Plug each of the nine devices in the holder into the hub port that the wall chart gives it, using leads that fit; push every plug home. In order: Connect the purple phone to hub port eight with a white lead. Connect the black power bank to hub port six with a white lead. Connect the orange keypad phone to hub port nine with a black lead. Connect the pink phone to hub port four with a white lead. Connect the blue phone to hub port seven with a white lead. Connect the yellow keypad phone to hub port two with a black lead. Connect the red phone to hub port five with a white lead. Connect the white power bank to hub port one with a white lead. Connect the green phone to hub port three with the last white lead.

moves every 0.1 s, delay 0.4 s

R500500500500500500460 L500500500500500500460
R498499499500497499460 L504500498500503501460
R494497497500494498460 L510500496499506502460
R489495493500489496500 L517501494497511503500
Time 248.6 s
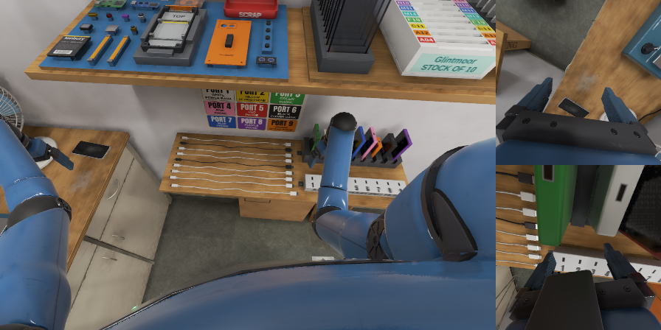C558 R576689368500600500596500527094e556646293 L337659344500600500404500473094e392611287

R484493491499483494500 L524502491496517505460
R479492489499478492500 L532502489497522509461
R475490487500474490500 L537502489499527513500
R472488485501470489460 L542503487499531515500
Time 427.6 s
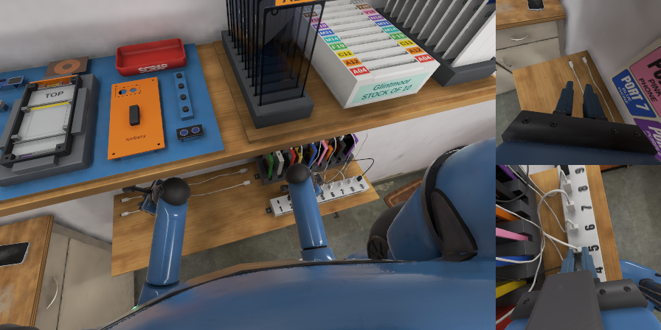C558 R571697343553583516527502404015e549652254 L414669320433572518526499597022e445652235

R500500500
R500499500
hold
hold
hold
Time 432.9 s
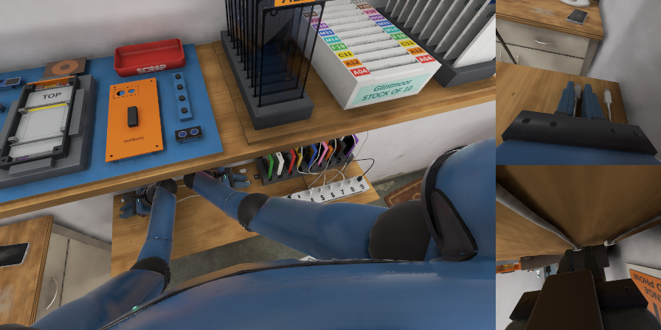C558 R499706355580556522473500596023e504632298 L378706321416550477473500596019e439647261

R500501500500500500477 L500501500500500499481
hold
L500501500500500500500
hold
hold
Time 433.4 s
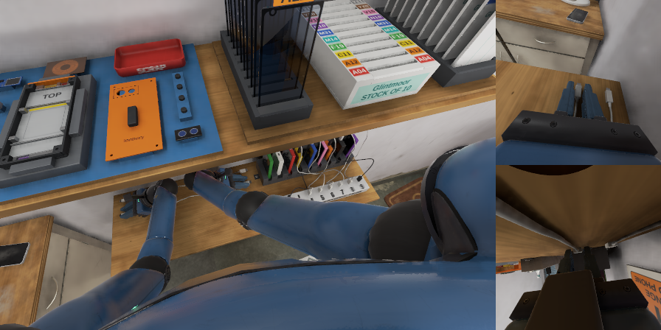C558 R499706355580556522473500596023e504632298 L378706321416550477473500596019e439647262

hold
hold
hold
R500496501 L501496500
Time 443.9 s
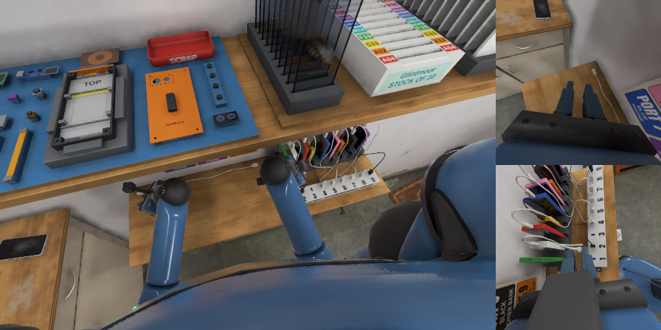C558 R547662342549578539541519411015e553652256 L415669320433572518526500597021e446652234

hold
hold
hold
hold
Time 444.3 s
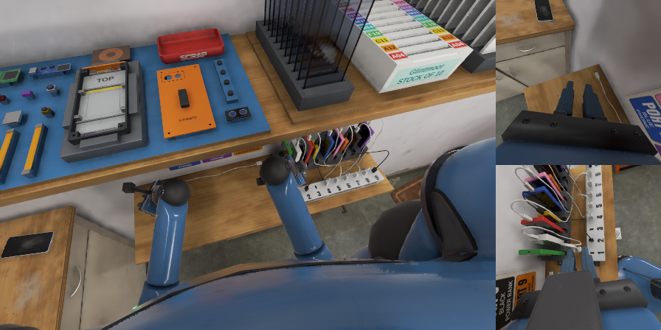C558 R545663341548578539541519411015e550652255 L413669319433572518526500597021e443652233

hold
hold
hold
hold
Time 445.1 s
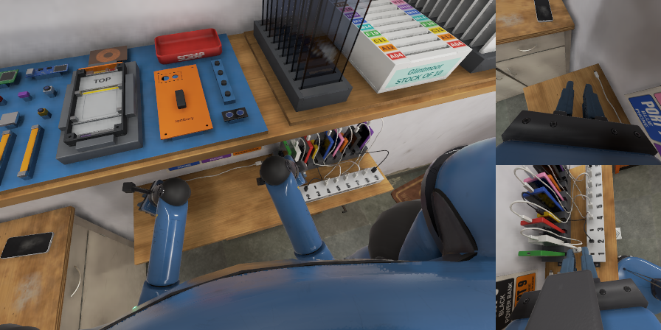C558 R545663341549578539541519411015e550652255 L414669319433572518526500597021e444652233

R501503500498501500500
R501508499496503500500
R500516498494504500500
R499524497493504501500
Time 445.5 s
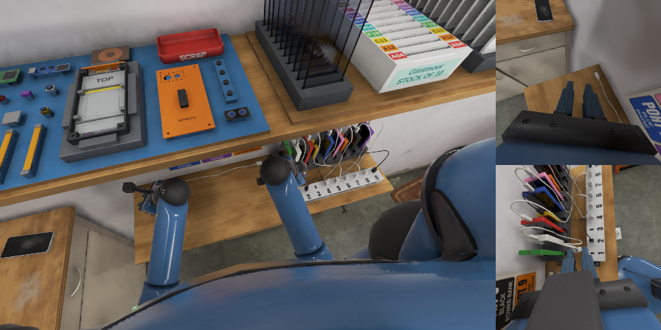C558 R546663342549578539541519411015e551652256 L414669319433572518526500597021e445652234

R500528497493504501500
R501529497493504500500
R500529498493505500500
R500528498493504500500
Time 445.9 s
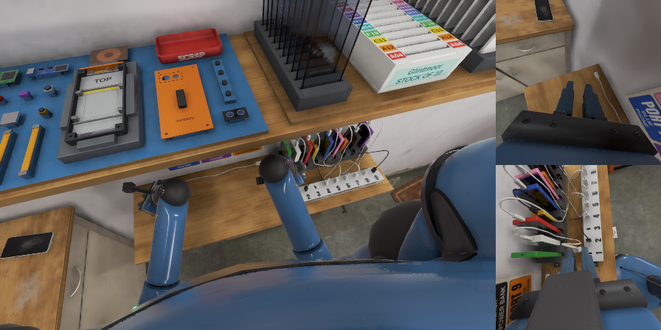C558 R546668341550581531536513408015e550652257 L414669319433572518526500597021e444652233

R500527498495503500500
R500524499497502500500
R500517499
R500511499500500500500
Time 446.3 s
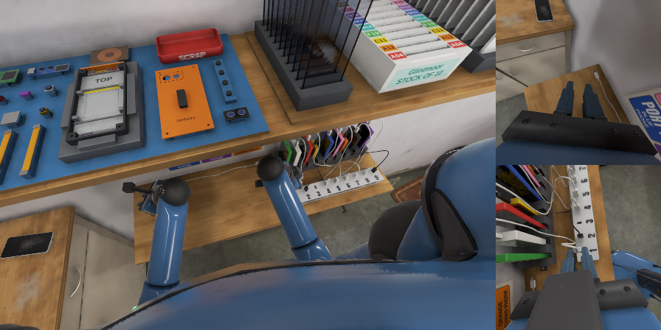C558 R546682340552583518530502405015e549652260 L414669319433572518526500597021e444652233

hold
R500501500
hold
hold
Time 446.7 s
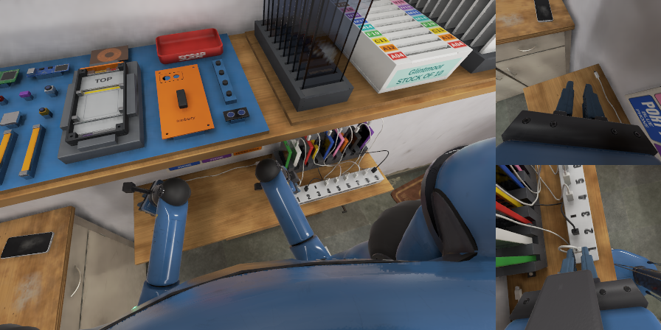C558 R546691339553584513527498404015e549652260 L414669319433572518526500597021e444652233

hold
hold
R499500499
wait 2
R500499500
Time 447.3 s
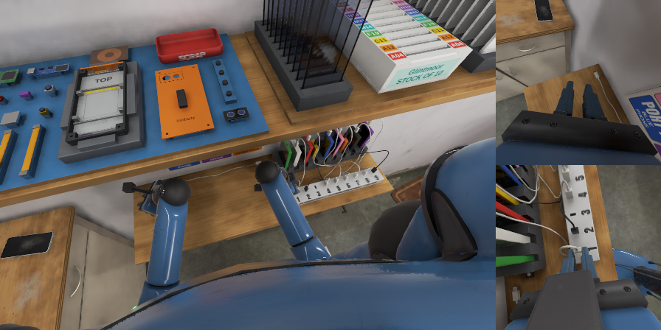C558 R546692339553584514527498404015e549652260 L414669319433572518526500597021e444652233

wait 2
R500503501500500499500
R500506501501500498500
R500506501501500498500
R501506500
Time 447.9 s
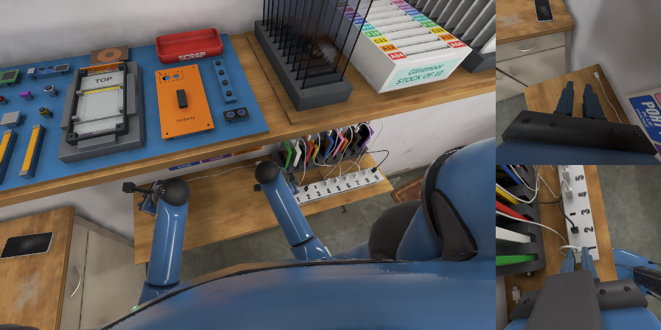C558 R546692339553584514527498404015e549652260 L414669319433572518526500597021e444652233

R501506500
R501507500
R501508500
R501510500
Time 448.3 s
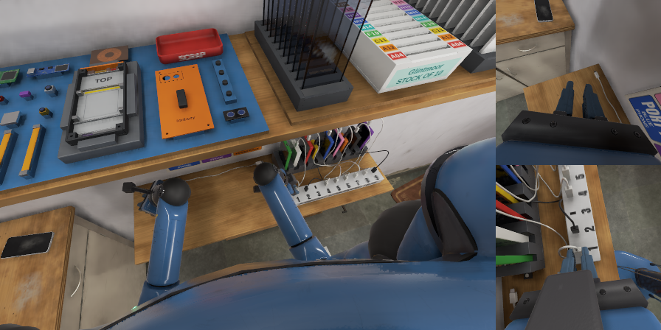C558 R546695340555583514527498404015e549652260 L414669319433572518526500597021e444652233

R501511500
R501511501
R501509501
hold
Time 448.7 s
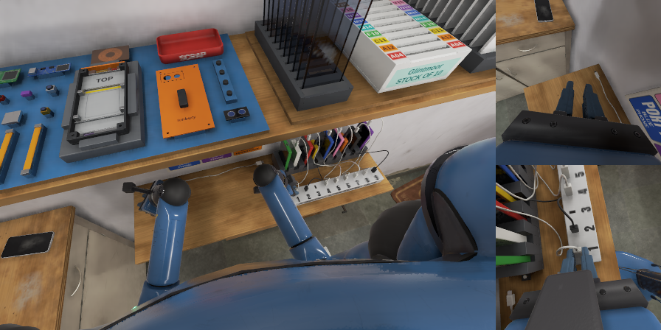C558 R546697340556582515527499404015e549652260 L414669320433572518526500597021e445652234

hold
hold
R501505500
R501502500499500502511
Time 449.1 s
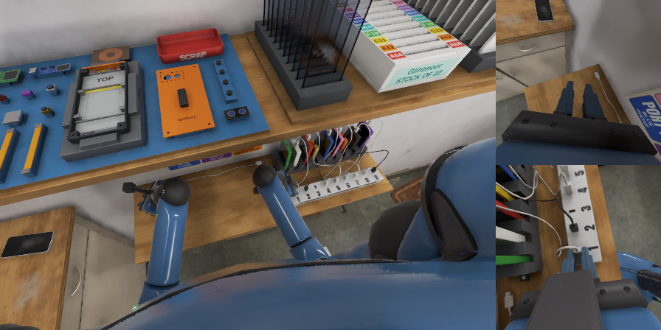C558 R546697341556581515527499404015e549652261 L414669320433572518526500597021e445652234

R500501500
R500499500
hold
hold
hold
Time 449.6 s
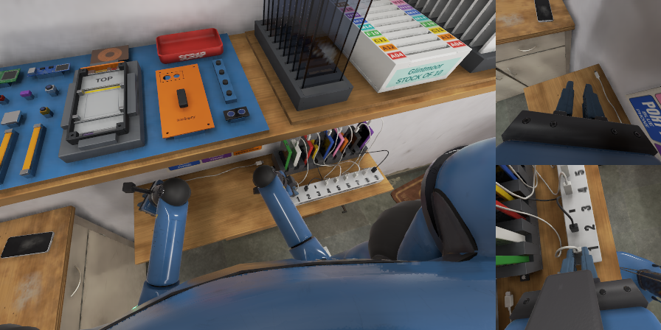C558 R546697340555582514527499404016e549652260 L414669319433572518526500597021e444652233

R499499500
R498495500
R496490499
R493482497 L499501501
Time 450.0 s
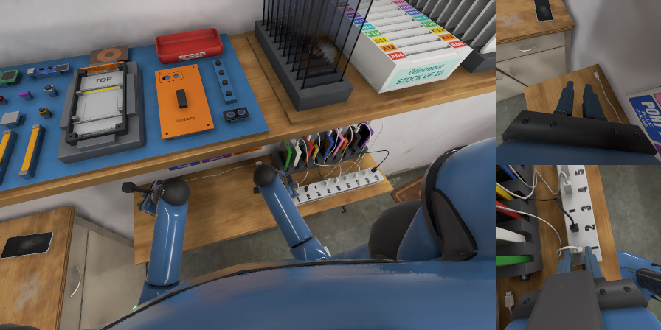C558 R546697340555582514527499404026e549652260 L414669319433572518526500597021e444652234

R490474496501499500500 L498502501
R486466496506495501500 L495503503500499502500
R483462494509490502500 L492506506500498503500
R484463492504480497500 L490508509501497503500
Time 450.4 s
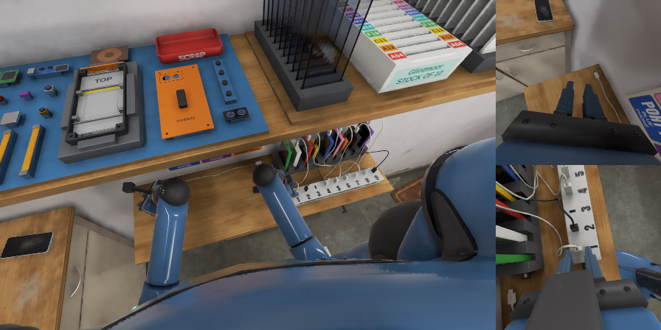C558 R544694339555582514527499404026e549652260 L414669319433572518526500597021e444652233

R487466492498470490500 L489508510501496504500
R491474493493467484500 L490508509501497503500
R495482494489467480500 L491508509501498503500
R497488495487469478500 L492507507500498503500
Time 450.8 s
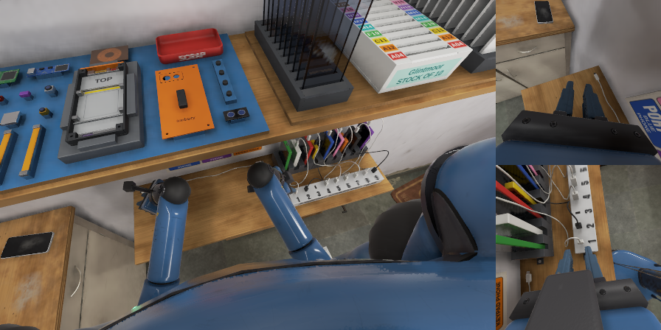C558 R538678337551581528539507408026e552652256 L411671322430570516524501597021e445652236

R498490495487471477500 L493506506500498502500
R498491496486472475500 L493505506501498502500
R497493497485473474500 L493505507501498502500
R497495499484475474500 L493506507500498502500
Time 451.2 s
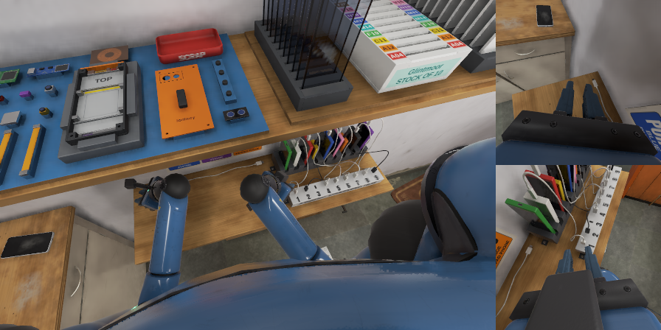C558 R534667334552573544577482439026e556651253 L407675326426566514519501598021e445652240

R497496501483476474500 L493506506500498503500
R496498502481477473500 L492506506500498503500
R495500503480479473500 L492506506500498502500
R494502506479480474500 L493506506501498502500
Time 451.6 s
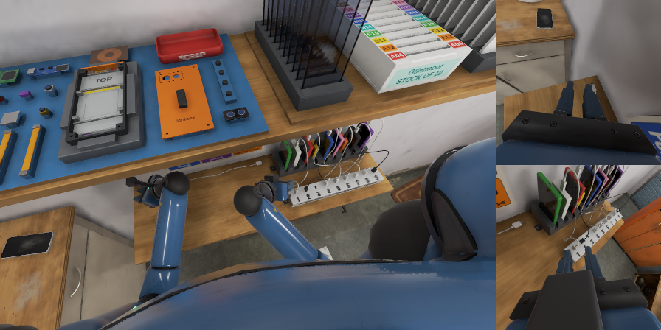C558 R533664332557563553579442483026e558651253 L403678329424564512516501599021e445651243

R493505508477481474500 L493506507501498502500
R492507510475482474500 L493506507500498502500
R491510512474483475500 L492506507500498503500
R491512516472485477500 L492506507501498503500
